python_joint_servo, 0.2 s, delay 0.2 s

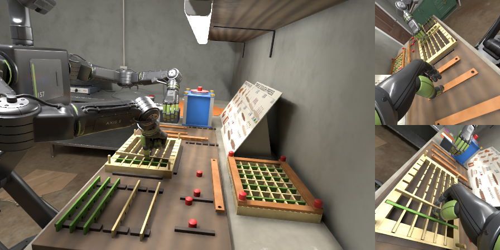R joints 75 37 -81 88 105 -60 -40, 488 -67 891, -5 5 -100, 11 99 4, 0, tips 15 40 124, 17 55 125, 7 45 63, -10 43 56, -22 42 51. L joints 68 57 -60 79 111 -86 -70, 490 299 936, 1 -1 -100, -1 100 -1, 17, tips 15 -31 124, 21 -63 126, 5 -63 126, -13 -63 121, -27 -66 109. Torso joints 394. Base. Camera 658 -793 1232, -6 96 -28, 99 8 7
right.servo_j([1.308, 0.646, -1.407, 1.538, 1.829, -1.041, -0.702])
right.gripper.move(0.000)
right.move_thumb(0.015, 0.040, 0.124)
right.move_index(0.017, 0.055, 0.125)
right.move_middle(0.007, 0.045, 0.063)
right.move_ring(-0.010, 0.043, 0.056)
right.move_little(-0.022, 0.042, 0.051)
left.servo_j([1.193, 0.992, -1.047, 1.378, 1.941, -1.498, -1.224])
left.gripper.move(0.017)
left.move_thumb(0.015, -0.031, 0.124)
left.move_index(0.021, -0.063, 0.126)
left.move_middle(0.005, -0.063, 0.126)
left.move_ring(-0.013, -0.063, 0.121)
left.move_little(-0.027, -0.066, 0.109)
torso.move(0.394)
base.move(0.000, 0.000, 0.000)

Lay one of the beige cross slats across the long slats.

right.servo_j([1.301, 0.643, -1.407, 1.533, 1.826, -1.036, -0.708])
right.move_thumb(0.015, 0.039, 0.124)
right.move_index(0.016, 0.056, 0.125)
right.move_ring(-0.011, 0.043, 0.055)
right.move_little(-0.021, 0.041, 0.051)
left.move_middle(0.005, -0.063, 0.125)
left.move_little(-0.027, -0.065, 0.109)
